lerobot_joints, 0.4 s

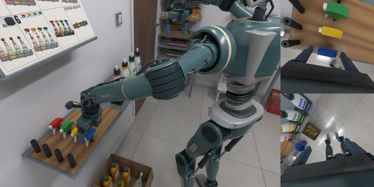R joints 114 2 -88 78 -67 97 -101, 411 69 355, 0 0 -100, 0 -100 0, 110. L joints 78 118 -108 92 91 -47 14, 186 688 68, 19 16 -97, 64 -77 0, 90. Torso joints 483. Base. Camera -355 739 611, 72 -41 -56, -49 -87 1
{"right_j1.pos": 113.7, "right_j2.pos": 1.8, "right_j3.pos": -87.9, "right_j4.pos": 78.5, "right_j5.pos": -67.2, "right_j6.pos": 97.2, "right_j7.pos": -101.3, "right_grip.pos": 100, "left_j1.pos": 78.3, "left_j2.pos": 117.8, "left_j3.pos": -108.2, "left_j4.pos": 91.8, "left_j5.pos": 91.3, "left_j6.pos": -47.4, "left_j7.pos": 14.0, "left_grip.pos": 81, "t1.pos": 482.8, "forward.pos": 0.0, "left.pos": 0.0, "turn_left.pos": 0.0}

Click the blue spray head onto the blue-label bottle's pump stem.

{"right_j1.pos": 113.7, "right_j2.pos": 1.8, "right_j3.pos": -87.9, "right_j4.pos": 78.4, "right_j5.pos": -67.2, "right_j6.pos": 97.2, "right_j7.pos": -101.4, "right_grip.pos": 100, "left_j1.pos": 78.5, "left_j2.pos": 116.6, "left_j3.pos": -110.8, "left_j4.pos": 90.7, "left_j5.pos": 91.5, "left_j6.pos": -44.9, "left_j7.pos": 14.2, "left_grip.pos": 81, "t1.pos": 482.8, "forward.pos": -0.2, "left.pos": 0.1, "turn_left.pos": 0.0}
